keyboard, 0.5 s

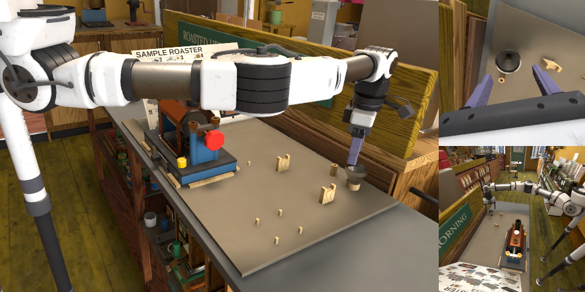R 347 381 720, -1 100 0, -49 0 -87, 73. Base. Camera 494, 1 46 89, 100 -2 0

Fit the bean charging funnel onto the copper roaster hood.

> d7 f14 s2 e1
